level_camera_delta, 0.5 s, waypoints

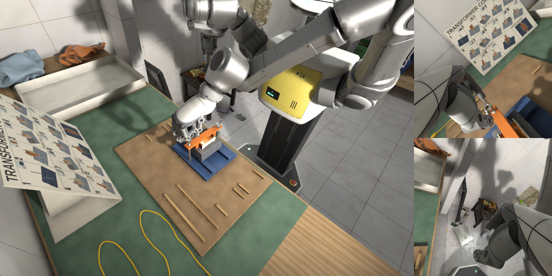R 10 358 714, 0 100 0, -19 0 98, 14, tips 15 30 134, 16 74 135, 7 47 80, -11 44 71. L -45 447 417, 0 100 0, 86 0 51, 23, tips 14 -23 134, 16 -76 135, 7 -48 70, -11 -46 61. Base. Camera 602, 2 74 68, 100 -3 0

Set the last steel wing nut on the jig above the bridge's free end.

R500500500500498500501t500499500i500501501m500500499r500500499 L500502500500500499486t499492498i501507499m500500500r500500500 B500500500
